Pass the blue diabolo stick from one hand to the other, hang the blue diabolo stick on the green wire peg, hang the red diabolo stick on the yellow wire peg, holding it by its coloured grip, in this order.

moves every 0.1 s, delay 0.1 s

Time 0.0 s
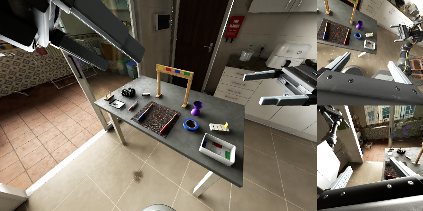C540 R568537320406525523522494597110e655570269 L485513300563570535572466440110e383488281

hold
B504500497
B515500490
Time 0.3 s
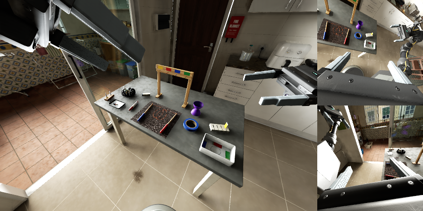C540 R568537320406525523522494597110e655570269 L485513300563570535572466440110e383488281

B531499480
R501502505 B545499471
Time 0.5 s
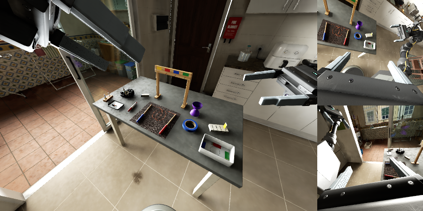C540 R568537320406525523522494597110e655570271 L485513300563569535572466439110e383489280

B554498466
B558498463
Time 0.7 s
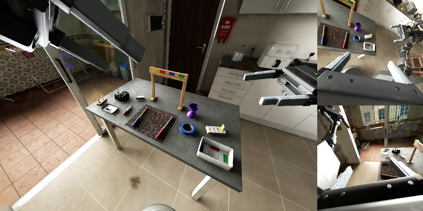C540 R568537320406525523522494597110e654570269 L485513300563570535572466440110e382488277

B559498462
B554498466
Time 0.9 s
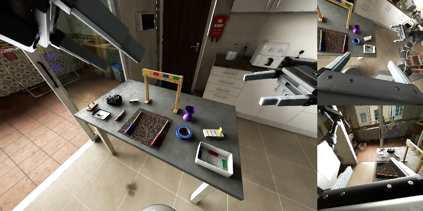C540 R568538320406525523522495597110e654570267 L485513300563570535572465440110e382488275

B546499471
B533499479
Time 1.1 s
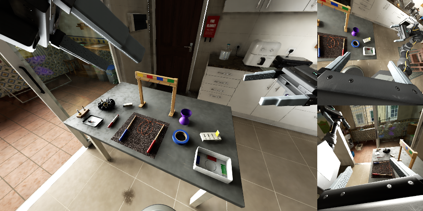C540 R568537320406525523522495597110e654570268 L485513300563570535572465440110e382488276

B518500489
R499498496
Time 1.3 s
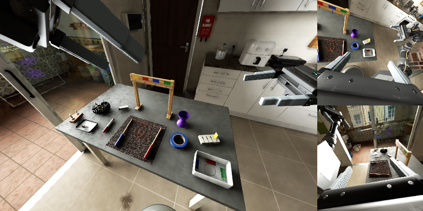C541 R568538320406525523522495597110e654570267 L485513300563570534572465440110e382488277

hold
hold
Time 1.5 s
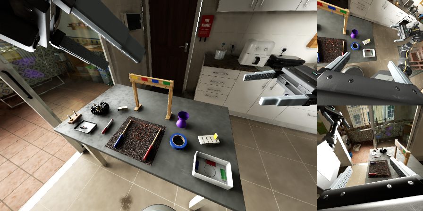C540 R568537320406525523522495597110e654570268 L485513300563570535572465440110e383488280

hold
hold
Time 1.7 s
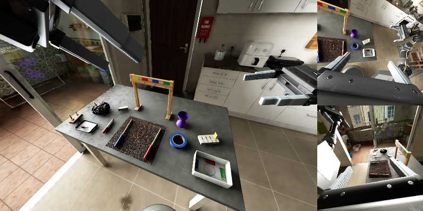C540 R568537320406525523522494597110e655570270 L485513300563570535572466439110e383488282

hold
hold
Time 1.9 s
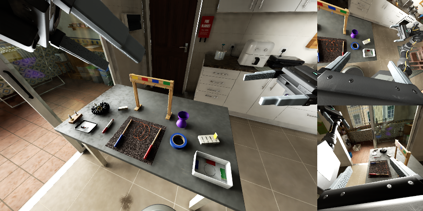C540 R568537320406525523522495597110e655570268 L485513300563570535572465440110e383488280

hold
R496504500502499499460 L495512506501499500460
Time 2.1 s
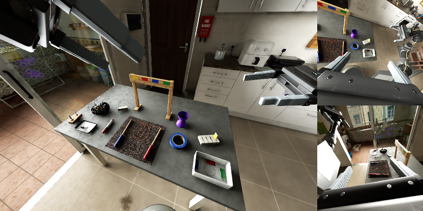C540 R568537320406525523522494597110e655570269 L485513300563570535572466440110e383488280

R492510505503499498460 L490525517501497501460
R488514509504498497460 L485538527501496501460
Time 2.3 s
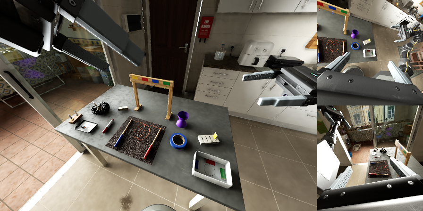C540 R567538321406526523521493597105e654570270 L484516302562570536573466440106e382489282

R486515509504498497460 L482543530501496501460
R485517508505498497460 L481545528501496501460
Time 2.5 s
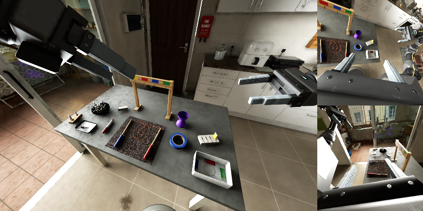C540 R565541322406527522520490597076e654571271 L481524307560570538575467442077e380493283

R485519508506498496463 L481545526501495502468
R485520508506498496500 L481546526502494502500e489524510
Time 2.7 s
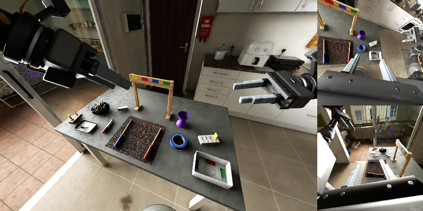C540 R562545324407528522518486597047e653572273 L477533313559570540576468444052e377499286

R484520509506498496500 L481547527502494503500e488524509
R483521510506497496500 L480548526502495503500
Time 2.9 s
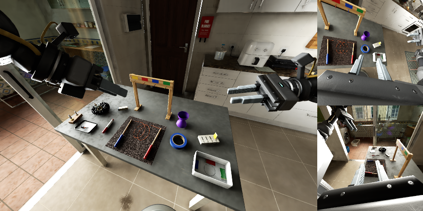C540 R559549326407530522516481597032e651574276 L473543318556570544579470447038e374504289

R484520510506497496500 L481546524501495503500e491523508
R487516508505498496500 L484538518501496502500e492501491
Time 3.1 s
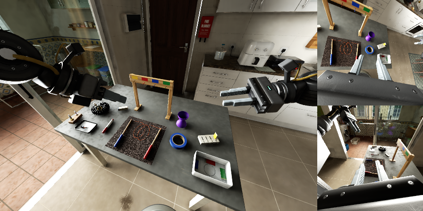C540 R555553328407532521513476596032e649575279 L469553323553571546582472449038e372510291

R490512505504499497500 L488529513501497502500e495478476
R493509503504499498500 L490522509501497502500e500469473
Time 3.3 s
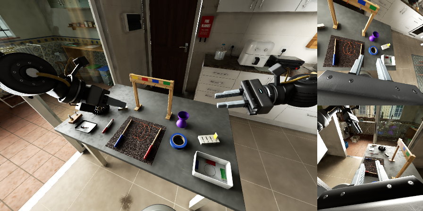C540 R553557329408533520511473596032e648577280 L466561327551572548583474451038e371512290

R493510503503499498500 L490522509501497502500e505473480
R490514507504499497500 L486531514501496502500e507480489
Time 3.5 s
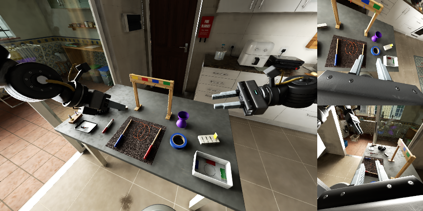C540 R552558330408534521511471595032e647578283 L465564329549572549584475452038e371505285

R486517510505498497500 L481540518501495503500e505497504
R483520511506497496500 L477547519501495504500e500515515
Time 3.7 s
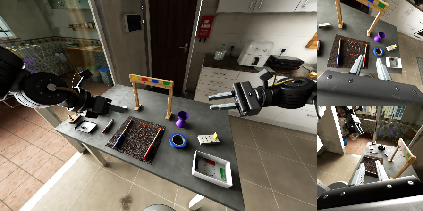C540 R549562332409535521509467594032e645579285 L461572332546573551586477455038e372501283

R483520511506498496500 L476550518501495504500e496528521
R483520510506498496500 L477550516501495504500e492541523
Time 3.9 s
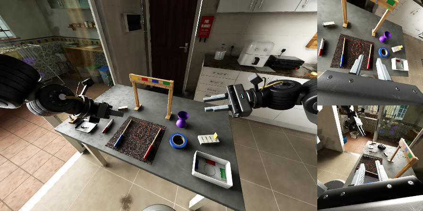C540 R545566334409537520506463593032e643581287 L457582336542574553588480458038e372503285

R483520509506498496500 L477550514501495505500e490545521
R484520509506497496500 L477550513501495506500
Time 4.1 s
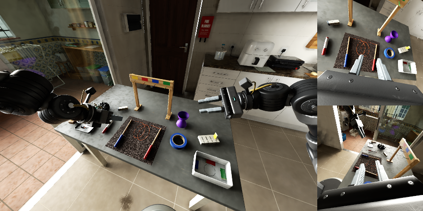C540 R542570336410538521503459591032e640583290 L452592339538574555590483461038e370511290

R484520509506497496500 L476550513501495506500e492546514
R485520509506498496500 L476550511501495506500
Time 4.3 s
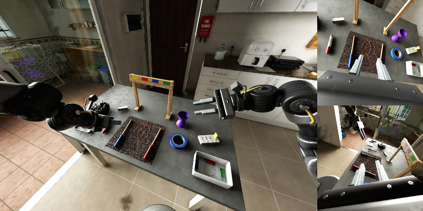C540 R539574338411540520500455589032e637585292 L447602342533576557592487464038e369520294

R484520509506498496500 L475552509501495506500
R485518508506498496500 L476551508501495506500
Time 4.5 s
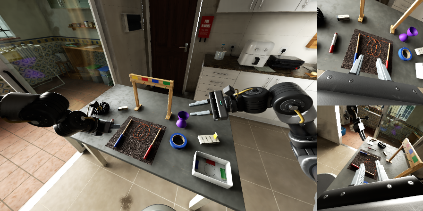C540 R535578340411541521497451587032e635587295 L442613344528577558594491467038e366530296

R487516508505498496500 L477552508500495505500
R488515508505498497500 L481550509500496505500e494546498
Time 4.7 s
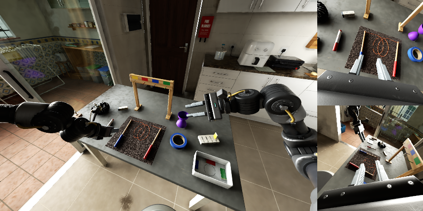C540 R532582341412543521495448585032e632588297 L438624346522577559595495471038e365538297

R489513507504499497500 L485546509500497504500e494542499
R490512505504499498500 L490540508e499532498
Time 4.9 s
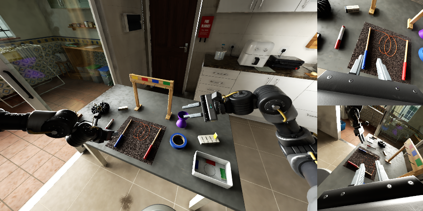C540 R530585343413544521492445583032e630590298 L434634348518578559596498473038e364548297

R492510505504499498500 L495533508501499501500e502525500
R493509504503499498500 L499524507
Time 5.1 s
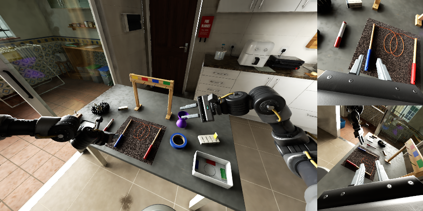C540 R528587344413545522491443582032e628590300 L432641349516579560597499474038e364554297

R495507504502499498500 L501517506
R496507502502499499500 L501511503
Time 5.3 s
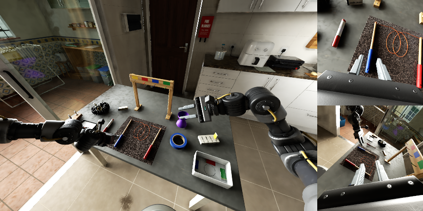C540 R526589345414546522489442580032e626592300 L431647351516578560597500475038e364559297

R496505502 L501503501500500500500
R497503501501500499500
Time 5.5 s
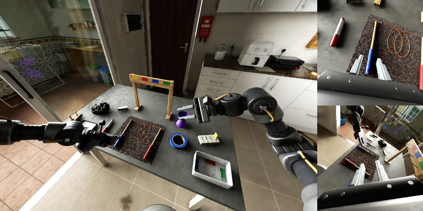C540 R526590345414546522488441580032e626593301 L432649351516578560597500474038e365561297

hold
R500500500
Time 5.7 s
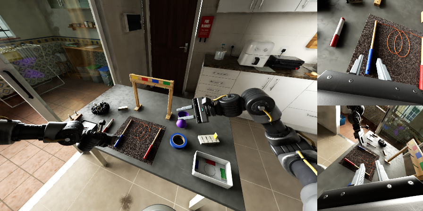C540 R525591346414547522488440579032e625593301 L432648351516578560597500474038e365561297

hold
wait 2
L504507509500499500500
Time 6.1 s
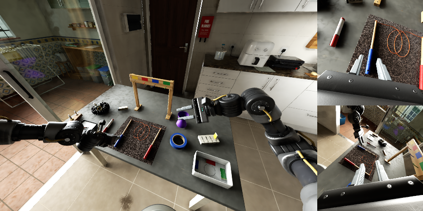C540 R525591346414547522488440579032e625593301 L432648351516578560597500474038e365561297

L507515518
L508519522500499500500
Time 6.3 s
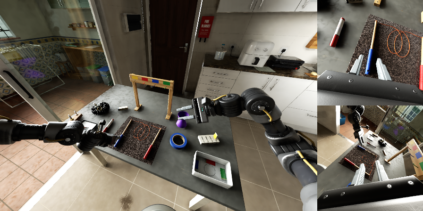C540 R525591346414547522488440579032e625593301 L432649353515578560597500475038e366561299

L507519519500499500500
L505517514
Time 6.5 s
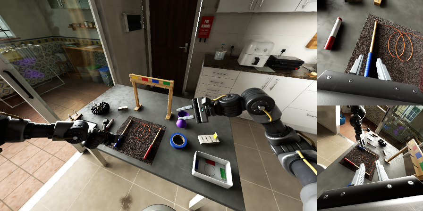C540 R525591346414547522488440579032e625593301 L434653357515579560597500476038e369564301

L503517509
L501513505
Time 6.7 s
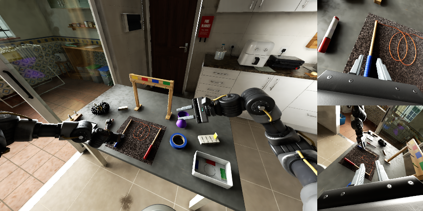C540 R525591346414547522488440579032e625593301 L435657360515579560597500476038e371566303

L501510503
L500505502
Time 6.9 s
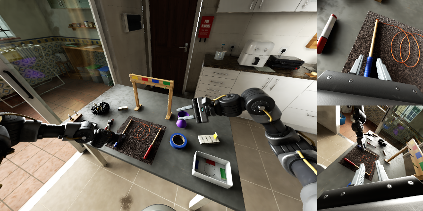C540 R525591346414547522488440579032e625593301 L435660362515579560597500476038e373568304

hold
hold
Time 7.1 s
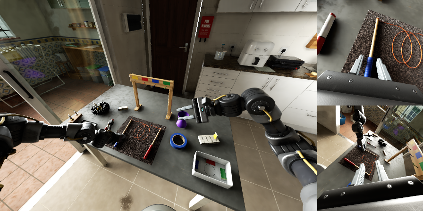C540 R525591346414547522488440579032e625593301 L435661362515579560597500476038e373569304

L500500499500500500462
hold
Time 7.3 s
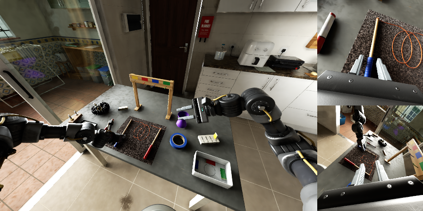C540 R525591346414547522488440579032e625593301 L435661362515578560597500476038e373569304

L500500500
hold
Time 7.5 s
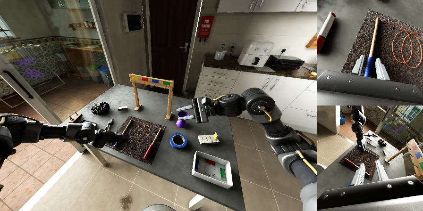C540 R525591346414547522488440579032e625593301 L435661362515579560597500476026e373569304

hold
hold
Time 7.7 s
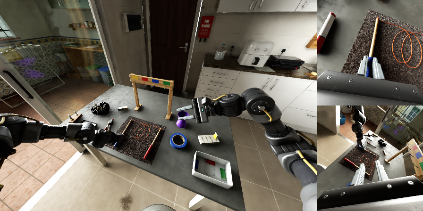C540 R525591346414547522488440579032e625593301 L435661362515579560597500476015e373569304

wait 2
R497501501 L502485500499499499500e499488502
R494503501 L505469500498499498500e499476504
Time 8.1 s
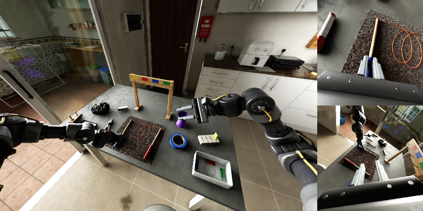C540 R525591346414547522488440579032e625593301 L435661362515579560597500476015e373569304

R493504501 L512461499494497494500e501468507
R492504501 L520462498490495491500
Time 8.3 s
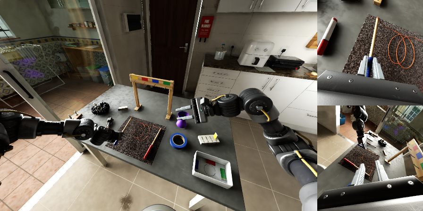C540 R524592346414547522488440579032e624593302 L437654362516579559597497477015e373565305

R491504502 L526467498487493488500
R490505502 L528474498486493488500
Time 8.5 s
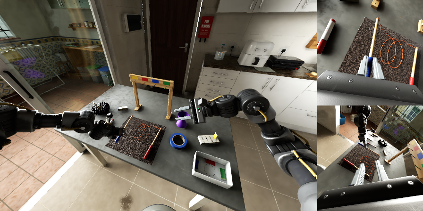C540 R522593347414547522488440579032e623594302 L441646362520582553598488482015e374559307

R490506503 L528479499486493488500
R489506502 L528481499486494487500
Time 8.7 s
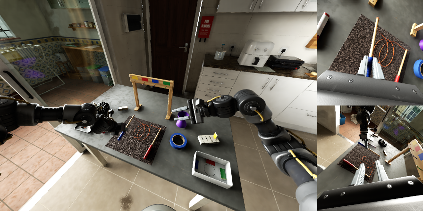C540 R520594347414547522488440579032e621595303 L447642361525585546597478488015e376555309

R489506502 L528483498486494487500
R489505502 L527485498486493487500
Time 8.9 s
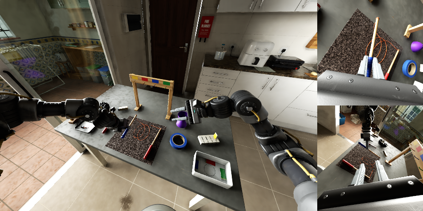C540 R517595347414547522488440579032e619596304 L453638361531587539595469495015e378553311

R490505502 L528486498486493487500
R490504502 L528486498486493487500
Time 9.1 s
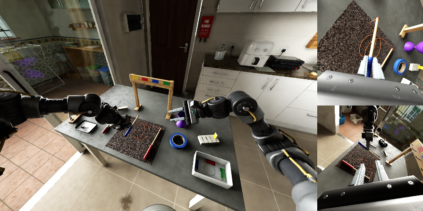C540 R515596348414547522488440579032e617597305 L458635361537587532592460504015e380552313

R491504502 L528487498487494487500
R491504502e496503502 L528487498487494487500e509500506
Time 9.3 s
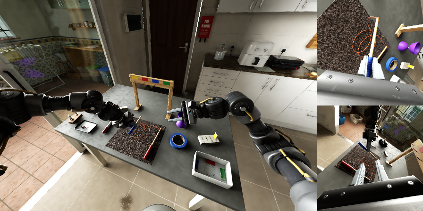C540 R513597348414547522488440579032e616598305 L464632360543586526587453512015e382552314

R492504501e492506502 L528487499486494487500
R493504501 L528486499486493487500
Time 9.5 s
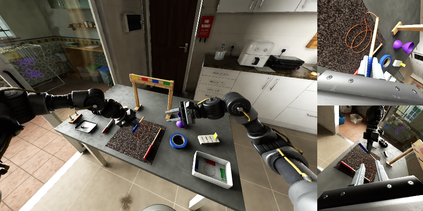C540 R512598349414547522488440579032e614598306 L470629360550584520582446521015e384552315

R493504501 L528486499487493487500
R493504501 L528486499487493487500
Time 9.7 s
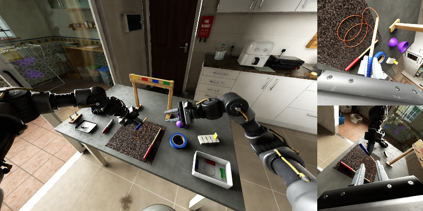C540 R510599349414547522488440579032e612600307 L476627360557581514575442530015e386552316

R493503501 L528486499487494487500
R495502501 L528486499487494487500
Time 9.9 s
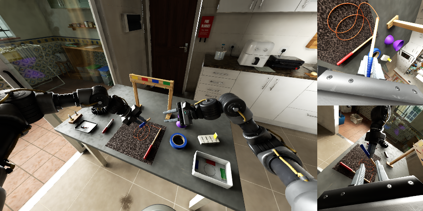C540 R509599349414547522488440579032e611600307 L481624360563577510568438539015e388554317

R495502501 L527486499487494488500
R496502501 L524487499488494489500
